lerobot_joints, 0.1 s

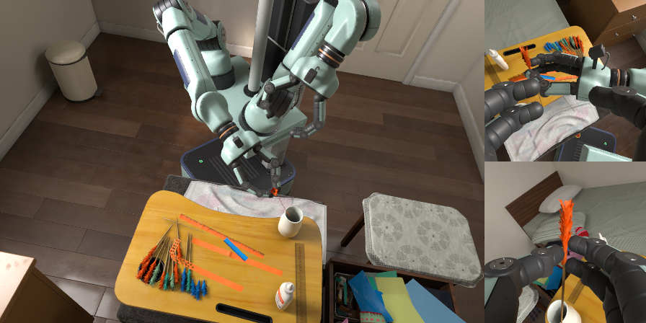R joints -43 59 27 78 48 17 22, 361 554 580, -10 94 -34, 89 -6 -45, 2, tips 0 -13 177, 15 12 178, -15 11 178. L joints 32 -35 -4 103 -22 86 48, 301 485 733, 57 2 -82, 35 -91 22, 54, tips 0 39 163, 15 -38 165, -15 -38 165. Torso joints 366. Camera 756 863 1325, -41 -45 -79, -81 58 9
{"right_j1.pos": -43.2, "right_j2.pos": 58.7, "right_j3.pos": 27.2, "right_j4.pos": 77.6, "right_j5.pos": 47.7, "right_j6.pos": 17.3, "right_j7.pos": 22.2, "right_grip.pos": 1, "right_thumb_x.pos": 0.0, "right_thumb_y.pos": -12.7, "right_thumb_z.pos": 177.1, "right_index_x.pos": 15.2, "right_index_y.pos": 12.0, "right_index_z.pos": 178.2, "right_middle_x.pos": -15.2, "right_middle_y.pos": 10.7, "right_middle_z.pos": 178.1, "left_j1.pos": 32.1, "left_j2.pos": -35.0, "left_j3.pos": -3.7, "left_j4.pos": 103.1, "left_j5.pos": -21.6, "left_j6.pos": 85.8, "left_j7.pos": 47.7, "left_grip.pos": 35, "left_thumb_x.pos": 0.0, "left_thumb_y.pos": 38.6, "left_thumb_z.pos": 163.2, "left_index_x.pos": 15.2, "left_index_y.pos": -37.8, "left_index_z.pos": 165.0, "left_middle_x.pos": -15.2, "left_middle_y.pos": -37.7, "left_middle_z.pos": 165.3, "t1.pos": 365.7}

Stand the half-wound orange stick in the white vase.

{"right_j1.pos": -38.3, "right_j2.pos": 63.4, "right_j3.pos": 40.7, "right_j4.pos": 82.1, "right_j5.pos": 48.8, "right_j6.pos": 3.3, "right_j7.pos": 12.1, "right_grip.pos": 0, "right_thumb_x.pos": 0.0, "right_thumb_y.pos": -3.8, "right_thumb_z.pos": 173.3, "right_index_x.pos": 15.2, "right_index_y.pos": 5.3, "right_index_z.pos": 175.6, "right_middle_x.pos": -15.2, "right_middle_y.pos": 5.4, "right_middle_z.pos": 175.4, "left_j1.pos": 32.1, "left_j2.pos": -35.0, "left_j3.pos": -3.7, "left_j4.pos": 101.4, "left_j5.pos": -22.7, "left_j6.pos": 88.4, "left_j7.pos": 46.8, "left_grip.pos": 36, "left_thumb_x.pos": 0.0, "left_thumb_y.pos": 39.0, "left_thumb_z.pos": 163.6, "left_index_x.pos": 15.2, "left_index_y.pos": -37.9, "left_index_z.pos": 165.0, "left_middle_x.pos": -15.2, "left_middle_y.pos": -37.4, "left_middle_z.pos": 165.2, "t1.pos": 365.6}
